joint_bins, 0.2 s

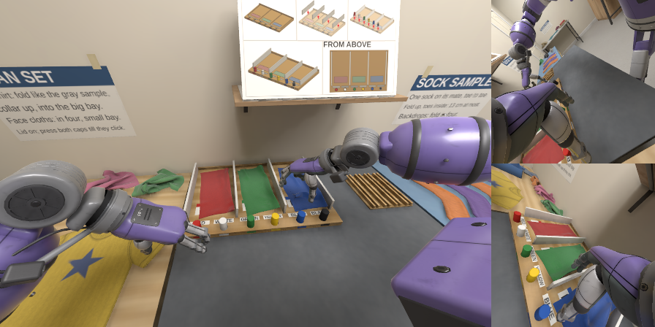R joints 67 99 -53 124 78 -38 17, 425 -359 122, 0 0 -100, 96 29 0, 85, tips 15 -2 125, 24 97 126, 6 97 125, -10 40 66. L joints 79 30 -45 119 85 -89 -41, 394 6 155, 16 -6 -99, 37 93 1, 96, tips 15 10 124, 24 -102 125, 7 -104 126, -10 -40 66. Torso joints 402. Base. Head -28 36. Camera 173 -41 498, 71 -38 -59, -47 -88 0

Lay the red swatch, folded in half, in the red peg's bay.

127 150 117 124 179 146 67 255 127 123 127 128 131 127 128 130 128 128 128 128 127 131 130 132 130 128 129 255 128 128 128 128 127 128 128 128 128 128 128 128 128 128 128 128 128 128
